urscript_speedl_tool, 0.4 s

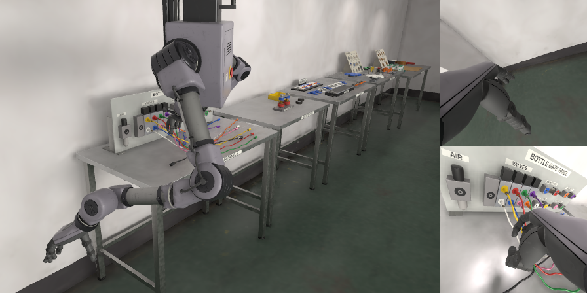R -254 622 1808, -26 97 -2, -22 -4 98, 10, tips 15 29 108, 22 64 109, 5 44 75, -11 40 66, -27 38 60. L -418 700 892, 0 100 0, 99 0 -14, 96, tips 15 12 123, 26 -105 124, 5 -106 125, -16 -106 122, -40 -102 103. Base. Camera 764, 1 36 93, 100 -2 0

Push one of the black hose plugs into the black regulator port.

speedl(in_tool([-0.045, -0.142, 0.106, 0.27, -0.11, -0.97]), a=5) # right
rq_move(227) # right
set_thumb([0.000, 0.000, 0.000]) # right
set_index([0.000, 0.000, 0.000]) # right
set_middle([0.000, 0.000, 0.000]) # right
set_ring([0.000, 0.000, 0.000]) # right
set_little([0.000, 0.000, 0.000]) # right
speedl(in_tool([0.000, 0.000, 0.000, 0.00, 0.00, 0.00]), a=5) # left
rq_move(0) # left
set_thumb([0.000, 0.000, 0.000]) # left
set_index([0.000, 0.000, 0.000]) # left
set_middle([0.000, 0.000, 0.000]) # left
set_ring([0.000, 0.000, 0.000]) # left
set_little([0.000, 0.000, 0.000]) # left
set_base([0.000, 0.000, 0.000])
